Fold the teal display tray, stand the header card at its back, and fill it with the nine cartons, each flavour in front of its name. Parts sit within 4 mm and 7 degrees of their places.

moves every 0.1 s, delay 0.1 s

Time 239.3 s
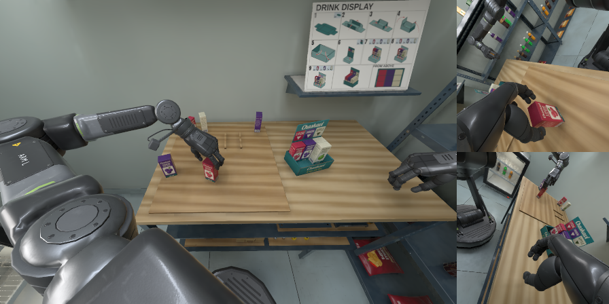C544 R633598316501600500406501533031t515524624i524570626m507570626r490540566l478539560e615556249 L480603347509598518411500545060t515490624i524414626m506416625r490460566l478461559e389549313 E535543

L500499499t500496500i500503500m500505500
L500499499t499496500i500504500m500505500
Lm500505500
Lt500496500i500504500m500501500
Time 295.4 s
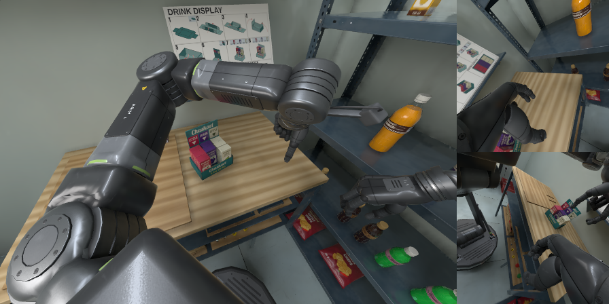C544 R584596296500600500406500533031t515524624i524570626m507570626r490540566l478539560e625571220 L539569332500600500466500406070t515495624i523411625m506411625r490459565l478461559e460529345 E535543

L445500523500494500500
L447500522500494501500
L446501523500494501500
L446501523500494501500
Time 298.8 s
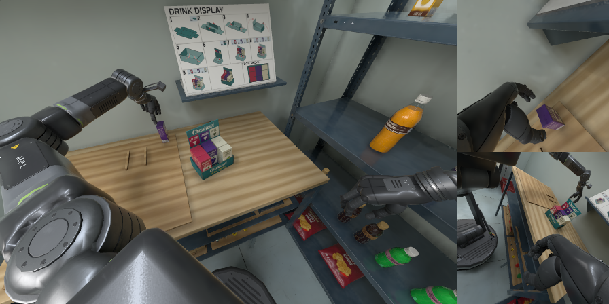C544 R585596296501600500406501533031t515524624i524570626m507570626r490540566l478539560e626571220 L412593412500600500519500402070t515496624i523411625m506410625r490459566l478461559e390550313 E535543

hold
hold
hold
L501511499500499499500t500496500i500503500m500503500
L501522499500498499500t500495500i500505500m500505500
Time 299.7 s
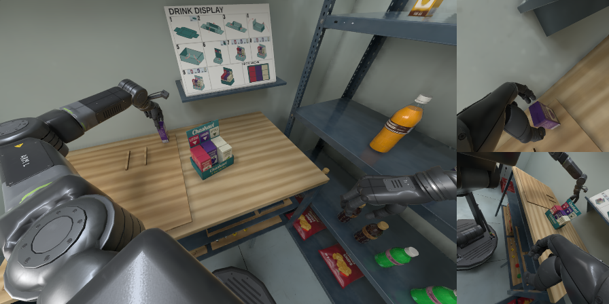C544 R585596296501600500406501533031t515524624i524570626m507570626r490540566l478539560e626571220 L413602412501600500521500402060t515490624i523416625m506416625r490459566l478461559e390550314 E535543

Lt500496500i500505500m500505500
Lt500496500i500505500m500505500
Lt500496500i500505500m500505500
Lt500496500i500505500m500505500
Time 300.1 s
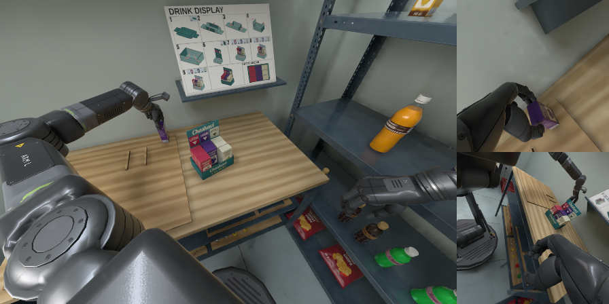C544 R585596296501600500406501533031t515524624i524570626m507570626r490540566l478539560e626571220 L413603412501600500521500402049t515486624i523422625m506422626r490459566l478461559e390550314 E535543

Lt500501500i501500500m500501500
Lt500495499i500502499m500502499
Lt501488498i500504499m500504498r500500497l501500497
Lt501484498i499507499m500506498
Lt501486498m500507498r500500497
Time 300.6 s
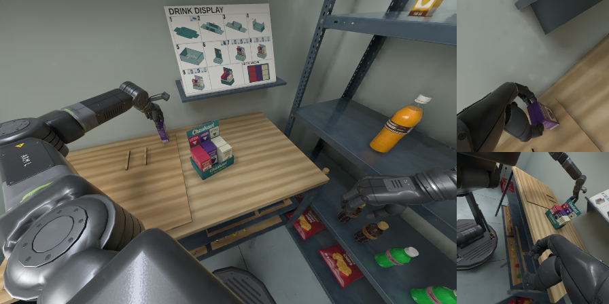C544 R585596296501600500406501533031t515524624i524570626m507570626r490540566l478539560e626571220 L413603412501600500521500402044t515483624i524424625m506424625r490459564l479461558e390550314 E535543

L501493499t501486498i499508499m500508498r500500497l501499497
L501483498
L505473492501503501500r500500497
L511466481501508502500r500499497l500500498
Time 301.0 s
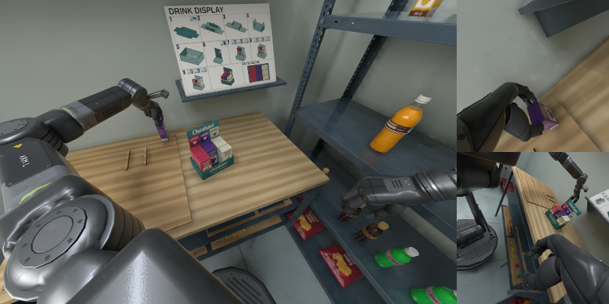C544 R585596296501600500406501533031t515524624i524570626m507570626r490540566l478539560e626570220 L413599411501600500520500402044t515483624i524424625m506425625r490459561l479460555e390550313 E535543

L519464469501512503500
L524467460501514503500r500499497l500500498e486505479
L527471455501514503500e486507478
L528474454500514503500e489507480
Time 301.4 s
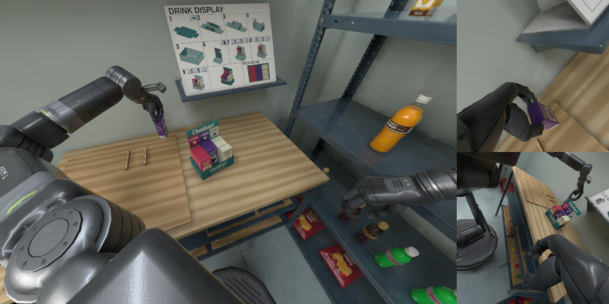C544 R585596296501600500406501533031t515524624i524570626m507570626r490540566l478539560e626570220 L421586399496600502503502400044t515483624i524424625m506425625r490459558l479460553e385550306 E535543

L529475453500515503500r499499499l500499499e491505482
L530475453500515503500e493505484
L530475453500514503500e495505489
L530475454500514502500e497505493
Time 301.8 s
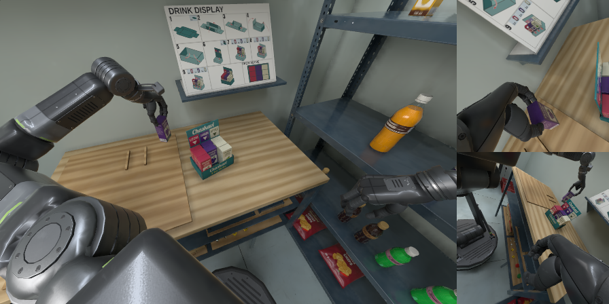C544 R584596296501600500406501533031t515524624i524570626m507570626r490540566l478539560e626571220 L432576380493600505483503401044t515483624i524425625m506425625r490458556l478459551e382553299 E535543

L531476454500515503500
L532476455500515503500
L536477459500514503500
L542478465500514503500
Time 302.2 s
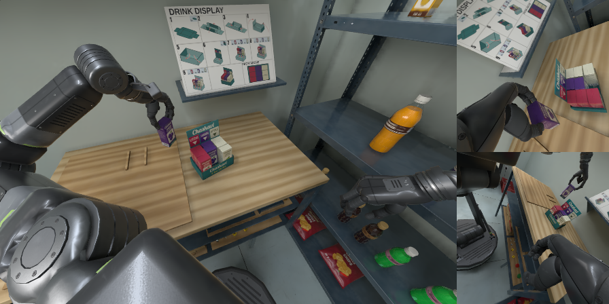C544 R584596296501600500406501533031t515524624i524570626m507570626r490540566l478539560e626571220 L445567362490599508463504407044t515483624i524425625m506425625r490458556l478459551e381554297 E535543

L549481474500515503500
L554488486500515503500
L558497495500515503500
L558506500500514503500
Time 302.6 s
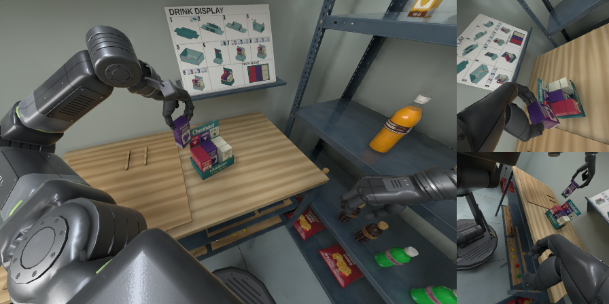C544 R584596296501600500406501533031t515524624i524570626m507570626r490540566l478539560e626571220 L464561353487598512445502417044t515483624i524425625m506425625r490458556l478459551e387549310 E535543

L556515499500514503500
L552522495501514502500
L544530490501513502500e521496520
L532537488501512502500
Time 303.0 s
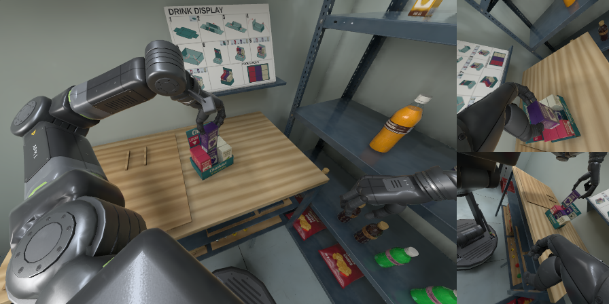C544 R584596296501600500406501533031t515524624i524570626m507570626r490540566l478539560e626570220 L487568352485598515429500430044t515483624i524425625m506425625r490458556l478459551e400544325 E535543

L519539490501510501500
L509536494501508501500
L502529497501505500500
L499519499501503500500
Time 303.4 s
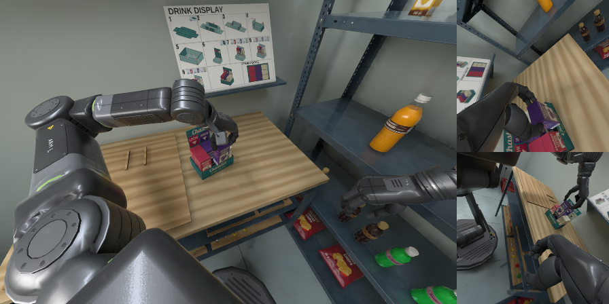C544 R584596296501600500406501533031t515524624i524570626m507570626r490540566l478539560e626570220 L494584349485597518420498440044t516483624i524425625m506425625r490458556l478459551e403546328 E535543

L499511499500502500500
hold
hold
hold
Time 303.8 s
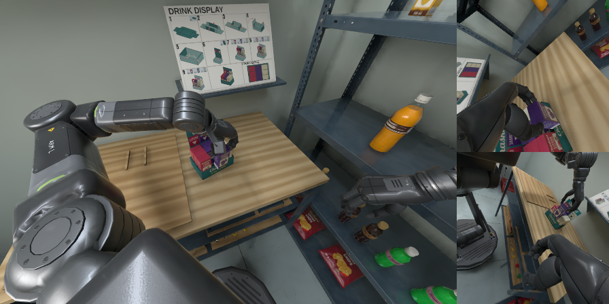C544 R584596296501600500406501533031t515524624i524570626m507570626r490540566l478539560e626570220 L494588349485597518419499442044t516483624i524425625m506425625r490458556l478459551e402547327 E535543

hold
hold
hold
hold
L496499505
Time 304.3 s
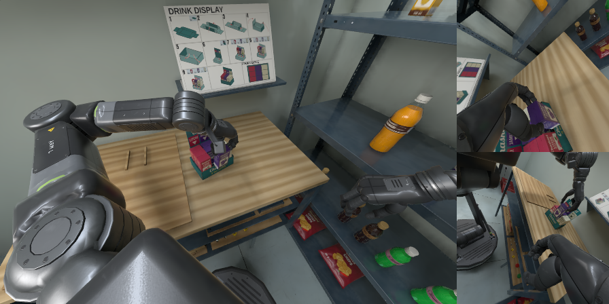C544 R584596296501600500406501533031t515524624i524570626m507570626r490540566l478539560e626570220 L494588349485597518419499441044t516483624i524425625m506425625r490458556l478459551e402547327 E535543

L492500510499501501500
L489500513
L490500513
L490500512
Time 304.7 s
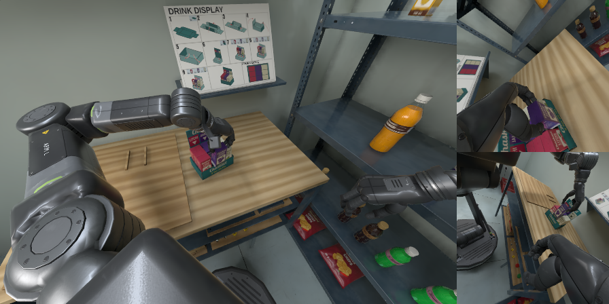C544 R584596296500600500406500533031t515524624i524570626m507570626r490540566l478539560e626570220 L491589353484597517418497442044t516483624i524425625m506425625r490458556l478459551e400548325 E535543

L492502511
L494504508
L498506504
L499507502499500499500
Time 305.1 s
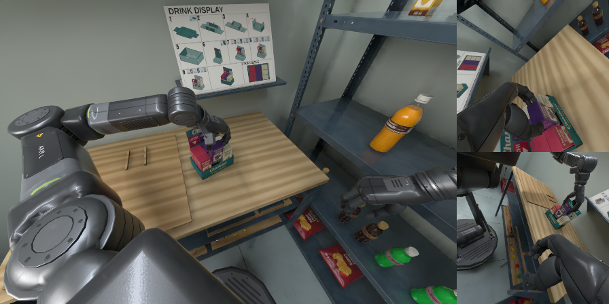C544 R584596296501600500406501533031t515524624i524570626m507570626r490540566l478539560e626570220 L487591358485597517418497442044t516483624i524425625m506425625r490458556l478459551e398548323 E535543

L498509502497500497500
L495513506492500494500
L492516509489500492500t499486498m500507499r500499499l500499499
L493515509490500493500
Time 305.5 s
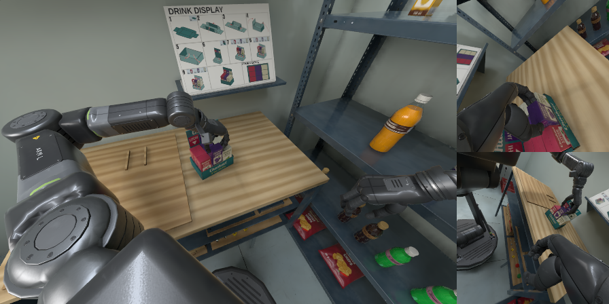C544 R584596296500600500406500533031t515524624i524570626m507570626r490540566l478539560e626570220 L486596360490599509418497442044t516483624i524425625m506425625r490458556l478459551e396549321 E535543

L495512507492500494500
L497507504495500496500
L498503503497500497500
L499500501498500498500t502486498
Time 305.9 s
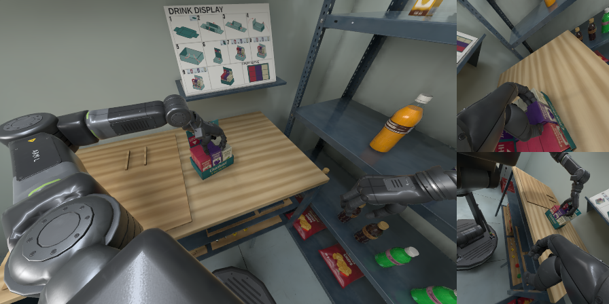C544 R584596296501600500406501533031t515524624i524570626m507570626r490540566l478539560e626570220 L484601362498600499418498443044t514483624i524425625m506424626r490457556l478458551e394550318 E535543

L500499499
hold
hold
hold
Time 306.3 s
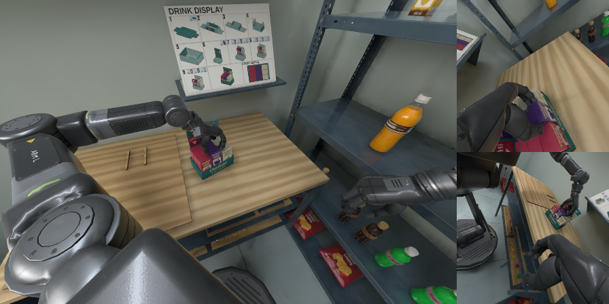C544 R584596296501600500406501533031t515524624i524570626m507570626r490540566l478539560e626570220 L484601363499600498418498443044t515483624i524425625m506425626r490457556l478458551e393550318 E535543

hold
hold
L501499499
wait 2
Lt501492499i500504499m500503499
Lt499500500i500500501m500500501
L501498499t500501500i500499500m500499500
L501497499t500501500i500498500m500498500
L501497499t500501500i500497500m500497500
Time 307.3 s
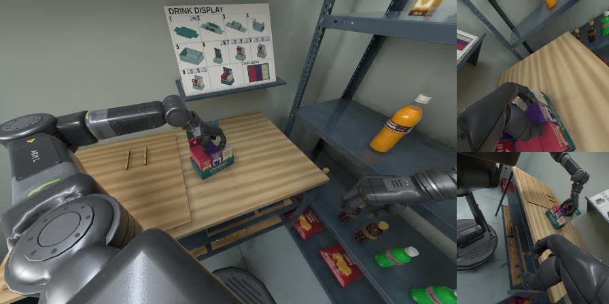C544 R584596296501600500406501533031t515524624i524570626m507570626r490540566l478539560e626570220 L484601363499600498418498443046t515485624i524424626m506425626r490457556l478458551e393550318 E535543

L501496499t500503500i500496500m500495500r500501501l500501501
L501494499t500502500r500501502
L500493499r500502506l501502505
L500491499r500501505l501501504
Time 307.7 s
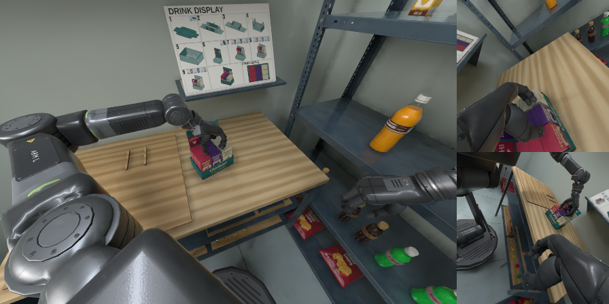C544 R584596296501600500406501533031t515524624i524570626m507570626r490540566l478539560e626570220 L484600363499600498418498443052t515487624i524420625m506420626r490458556l478459551e393550318 E535543

L500489499r500503505l501501506
L500485499r500502503
L501484499r500501503l501501504
L501488499l500500502
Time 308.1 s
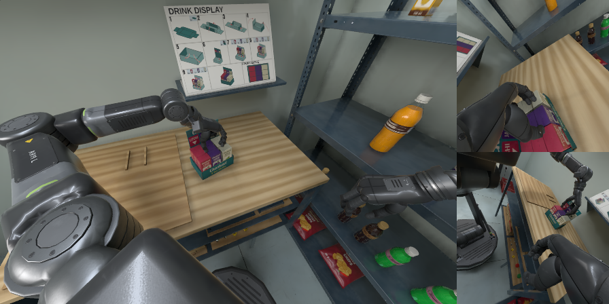C544 R584596296501600500406501533031t515524624i524570626m507570626r490540566l478539560e626570220 L484596362499600498418498443053t515487624i524420625m506419626r490461563l478460557e393550318 E535543

Ll500500501
Lr500499501
L500499499r500499501
Lr500499501
hold
L501498498t500502500i500497500m500498500
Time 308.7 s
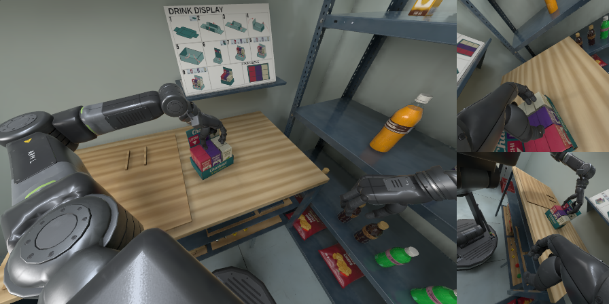C544 R584596296501600500406501533031t515524624i524570626m507570626r490540566l478539560e626570220 L484593362499600498418498443053t515487624i524420625m506419626r490460565l478461559e393549318 E535543

L506491496t500508500i500491500m500492500
L512483494t500513500i500486500m500487500
L521477491t500515500i500485500m500485500
L528475488t500511500
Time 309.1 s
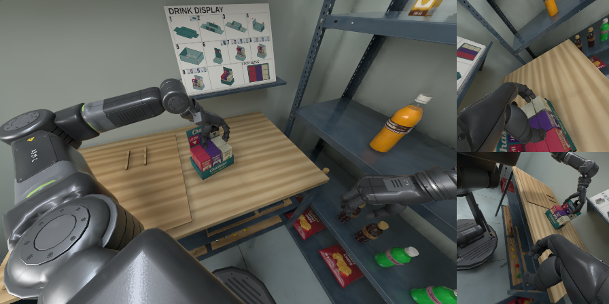C544 R584596296501600500406501533031t515524624i524570626m507570626r490540566l478539560e626570220 L487589361499600498418498443073t515497625i524409626m506409626r490460566l478461559e395549320 E535543

Re500500499 L537477485501500500500e525490524
L542481484
L542485484502500500500
L538488485
